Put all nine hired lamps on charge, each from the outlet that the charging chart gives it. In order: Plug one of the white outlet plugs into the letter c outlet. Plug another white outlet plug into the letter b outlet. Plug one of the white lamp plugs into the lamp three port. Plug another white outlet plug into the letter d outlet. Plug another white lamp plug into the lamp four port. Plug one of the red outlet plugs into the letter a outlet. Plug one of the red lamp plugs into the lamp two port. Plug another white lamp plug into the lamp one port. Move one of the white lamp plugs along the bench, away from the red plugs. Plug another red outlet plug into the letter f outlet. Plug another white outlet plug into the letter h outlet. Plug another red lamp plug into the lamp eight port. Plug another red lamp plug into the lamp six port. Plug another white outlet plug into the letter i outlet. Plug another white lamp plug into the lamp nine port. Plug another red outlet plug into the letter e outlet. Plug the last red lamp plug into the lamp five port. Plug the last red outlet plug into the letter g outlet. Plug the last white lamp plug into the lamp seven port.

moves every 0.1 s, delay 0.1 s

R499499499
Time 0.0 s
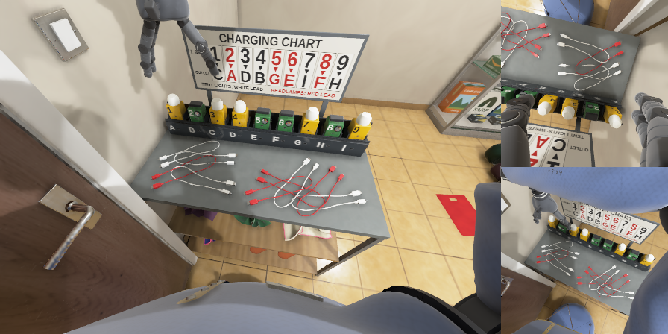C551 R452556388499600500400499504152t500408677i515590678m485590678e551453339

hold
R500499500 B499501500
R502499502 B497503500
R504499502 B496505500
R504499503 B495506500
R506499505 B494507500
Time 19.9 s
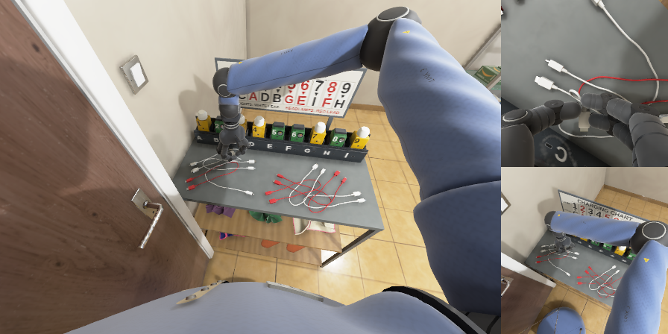C551 R481663400500600499406499467004t500484659i515504660m485517660e577536374

R504508523500529501500
R505509523501518500500
R503505521501508500500
R501504516
R500501509t500516491m500485493
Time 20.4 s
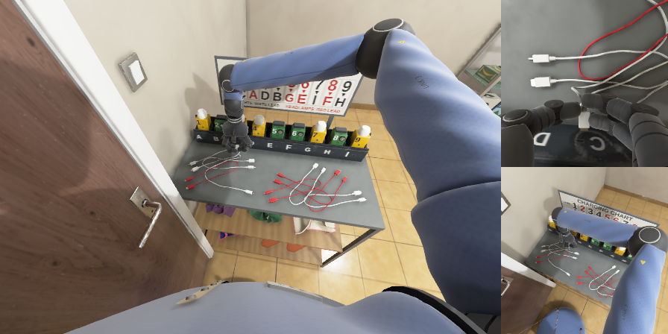C551 R483666413498600499401498513004t500484659i515504660m485517660e577542374

R500500502t500512493i500491495m500488495
hold
hold
Rt500513493
hold
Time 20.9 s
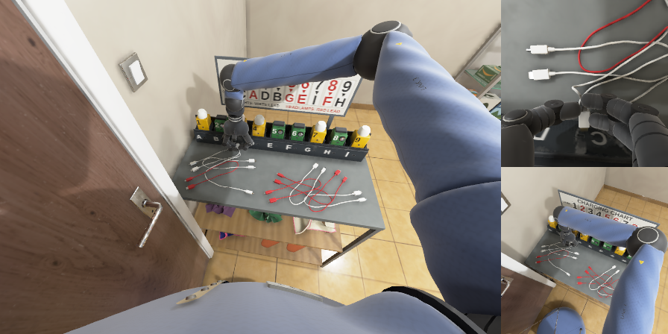C551 R484667415498600500401498512005t500484659i515504660m485517661e577542374

hold
hold
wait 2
R499499499500501500500
R500499500501503500500
R500499501501504500500
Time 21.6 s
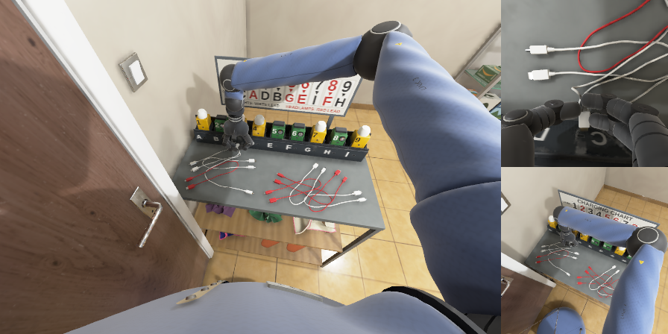C551 R484667415498600500401498514005t500484659i515504660m485517661e577542374

R500499501502504501500
R500499501502505501500
R500499501502505501500
R500499501502504501500
R500499502
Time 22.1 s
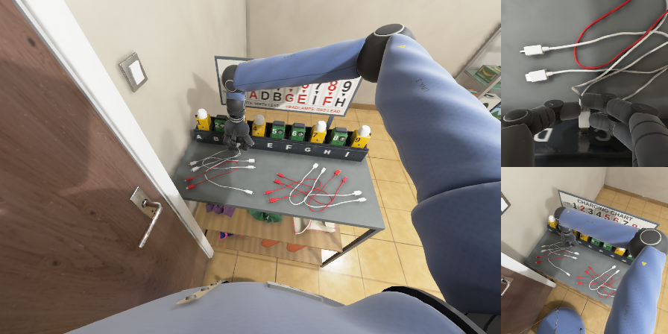C551 R484667416497600503402496522005t500484659i515505661m485517661e579543374

R500499503
R500499504
R500499505
R500498506
R501498506t500514491i500489493m500486493
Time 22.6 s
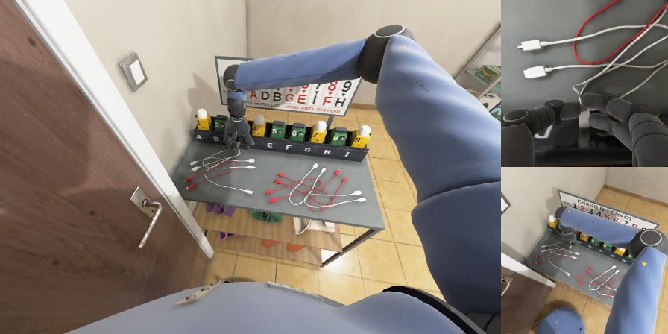C551 R485667418496600504403496522005t500484659i515505661m485517661e580544374

R501499507t500516490i500487492m500485492
R501499508t500518489i500486491m500483492
R501499509
R501498508
R499499499
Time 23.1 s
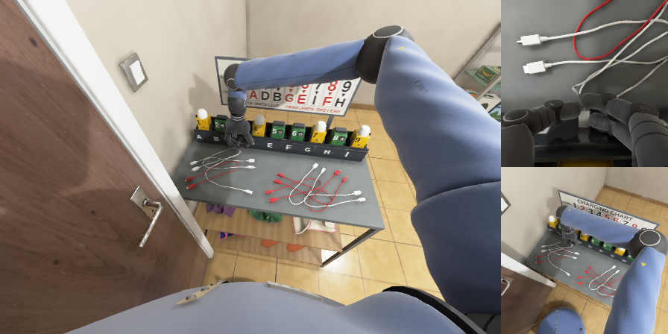C551 R485667421496600504403496522004t500484659i515504660m485517661e579544375

R499499499
hold
hold
hold
hold
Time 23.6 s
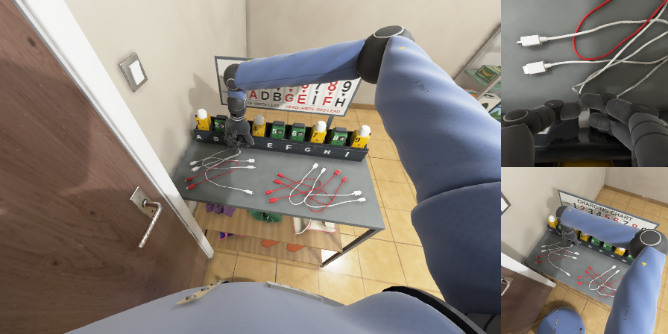C551 R485667420496600504403496523004t500484659i515504660m485517661e580544374

R500499499
hold
R499499498
hold
Rt500517490i500487492m500484492
hold
Rt500517489
Rt500511493i500495495m500489494
Rt500499497i500511498m500501497
Rt500489499i500517500m500509499
Rt500487500i500521500m500510499
R499498499t500489502m500509500
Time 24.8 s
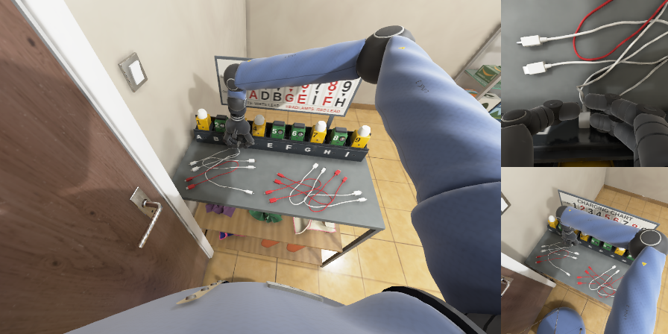C551 R485667419496600504403496522012t500481658i515512659m485520660e580544374

Rt500496500i500508500m500503500
hold
hold
Rt500501500
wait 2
R499498498
R498493490
